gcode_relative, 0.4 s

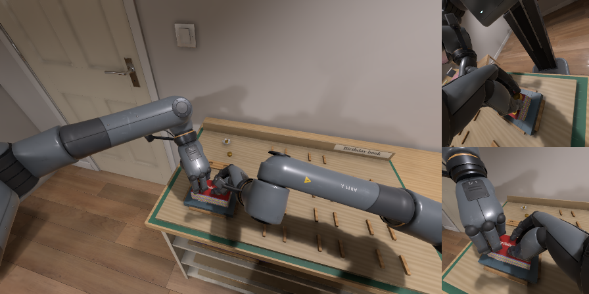R 457 25 93, 14 60 -79, 97 -23 0, 14, tips 17 32 124, 25 62 124, 6 62 124, -13 40 66. L 463 90 89, 0 -1 -100, 83 56 0, 14, tips 17 -31 123, 25 -63 125, 6 -60 124, -13 -42 57. Base. Camera 133 2 558, 73 2 -68, 3 -100 0

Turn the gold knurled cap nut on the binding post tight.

T1 G91 G1 X0.0 Y0.0 Z0.0 A0.0 B0.0 C0.0 S14.9
T2 G91 G1 X-0.5 Y-0.1 Z-0.1 A0.2 B-0.1 C39.6 S20.8
T2 M100 (thumb) -0.1 4.0 0.3
T2 M100 (index) 0.2 -3.9 0.2
T2 M100 (middle) 0.0 -3.6 0.2
